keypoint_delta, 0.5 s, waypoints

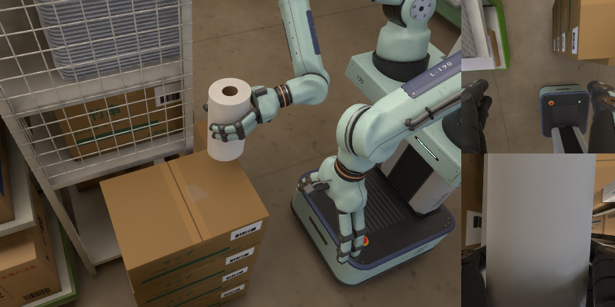R 8 751 726, -93 26 -26, 26 -1 -96, 66, tips 0 -48 176, 15 42 178, -15 39 177. L 256 729 421, 0 100 0, -41 0 91, 152, tips 0 92 177, 15 -91 178, -15 -91 178. Camera 1633, 5 78 63, 100 -7 0

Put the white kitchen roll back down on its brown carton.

R516512602504499487495499515t500506500i500492499m500498500 L500499500500501500500501500
